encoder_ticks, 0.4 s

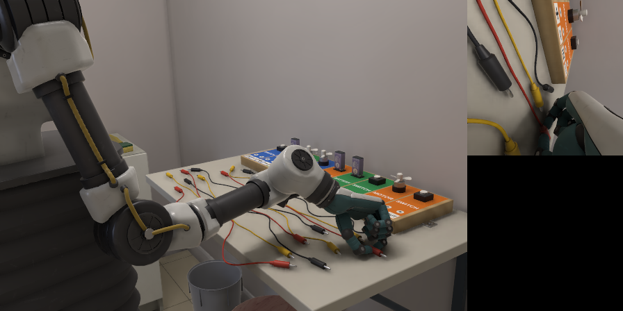R joints 7 13 87 -30 -62 5, 463 -444 861, -11 -63 -77, 98 -17 0, 1, tips 18 35 105, 19 57 107, 6 43 71, -10 40 63, -21 39 57. Torso joints 412. Base. Camera -171 -803 1261, 62 74 -28, 75 -65 -5
2128,2198,3041,1705,1342,2110,1,18,35,105,19,57,107,6,43,71,-10,40,63,-21,39,57,412,0,0,2048

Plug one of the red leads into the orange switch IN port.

2054,2282,3135,1908,1443,1924,0,19,41,104,20,51,104,6,43,66,-10,40,58,-21,39,54,412,0,0,2048
